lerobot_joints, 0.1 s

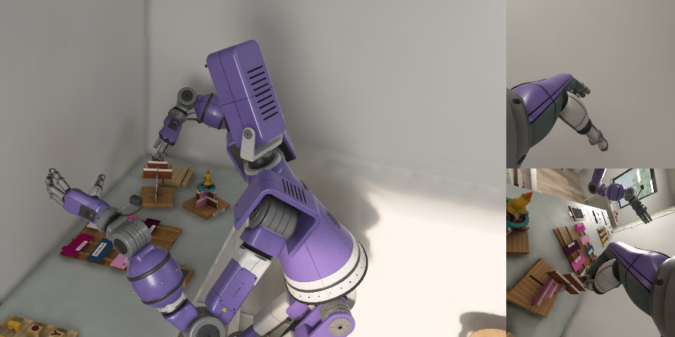R joints -4 71 50 95 119 -85 -103, 398 -458 176, 49 4 -87, 3 100 6, 0, tips 15 39 124, 24 51 126, 7 52 125, -11 43 56. L joints 56 27 1 122 63 -42 74, 549 133 413, 28 -95 17, -93 -31 -22, 96, tips 15 12 123, 21 -106 124, 4 -106 125, -13 -107 122. Torso joints 407. Base. Camera 255 1474 1166, -9 -88 -47, -100 5 8
{"right_j1.pos": -4.0, "right_j2.pos": 71.0, "right_j3.pos": 49.7, "right_j4.pos": 94.9, "right_j5.pos": 119.0, "right_j6.pos": -84.8, "right_j7.pos": -102.8, "right_grip.pos": 0, "right_thumb_x.pos": 15.1, "right_thumb_y.pos": 38.9, "right_thumb_z.pos": 124.1, "right_index_x.pos": 23.8, "right_index_y.pos": 51.1, "right_index_z.pos": 125.6, "right_middle_x.pos": 6.8, "right_middle_y.pos": 52.4, "right_middle_z.pos": 125.5, "right_ring_x.pos": -10.8, "right_ring_y.pos": 42.9, "right_ring_z.pos": 55.9, "left_j1.pos": 56.4, "left_j2.pos": 26.8, "left_j3.pos": 1.5, "left_j4.pos": 121.5, "left_j5.pos": 63.1, "left_j6.pos": -41.6, "left_j7.pos": 74.0, "left_grip.pos": 100, "left_thumb_x.pos": 15.0, "left_thumb_y.pos": 12.0, "left_thumb_z.pos": 123.1, "left_index_x.pos": 21.1, "left_index_y.pos": -105.6, "left_index_z.pos": 124.2, "left_middle_x.pos": 4.0, "left_middle_y.pos": -106.2, "left_middle_z.pos": 125.3, "left_ring_x.pos": -12.6, "left_ring_y.pos": -106.9, "left_ring_z.pos": 121.5, "t1.pos": 406.9, "forward.pos": 0.0, "left.pos": 0.0, "turn_left.pos": 0.0}

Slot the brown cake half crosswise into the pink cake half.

{"right_j1.pos": -4.0, "right_j2.pos": 70.3, "right_j3.pos": 48.4, "right_j4.pos": 94.8, "right_j5.pos": 118.7, "right_j6.pos": -83.6, "right_j7.pos": -103.8, "right_grip.pos": 0, "right_thumb_x.pos": 17.3, "right_thumb_y.pos": 54.9, "right_thumb_z.pos": 118.0, "right_index_x.pos": 21.6, "right_index_y.pos": 42.5, "right_index_z.pos": 122.2, "right_middle_x.pos": 6.0, "right_middle_y.pos": 46.1, "right_middle_z.pos": 122.6, "right_ring_x.pos": -10.8, "right_ring_y.pos": 43.0, "right_ring_z.pos": 55.8, "left_j1.pos": 56.5, "left_j2.pos": 26.8, "left_j3.pos": 1.5, "left_j4.pos": 121.5, "left_j5.pos": 63.0, "left_j6.pos": -41.6, "left_j7.pos": 74.0, "left_grip.pos": 100, "left_thumb_x.pos": 15.0, "left_thumb_y.pos": 12.0, "left_thumb_z.pos": 123.1, "left_index_x.pos": 21.1, "left_index_y.pos": -105.6, "left_index_z.pos": 124.2, "left_middle_x.pos": 4.0, "left_middle_y.pos": -106.2, "left_middle_z.pos": 125.3, "left_ring_x.pos": -12.6, "left_ring_y.pos": -106.9, "left_ring_z.pos": 121.5, "t1.pos": 406.9, "forward.pos": -0.3, "left.pos": 0.0, "turn_left.pos": 0.0}
